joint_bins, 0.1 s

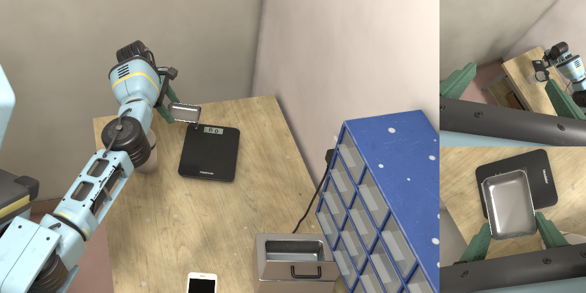R joints 128 8 -102 40 75 -98 -76, 708 -233 159, 13 -48 -87, -96 -27 1, 68. L joints 56 105 29 128 -64 65 52, 383 298 461, 77 -38 -50, -19 -90 39, 110. Torso joints 363. Camera -326 -759 1296, 63 23 -74, 39 -92 5

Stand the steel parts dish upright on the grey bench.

126 121 123 130 132 137 124 136 128 128 128 128 128 128 128 255 128
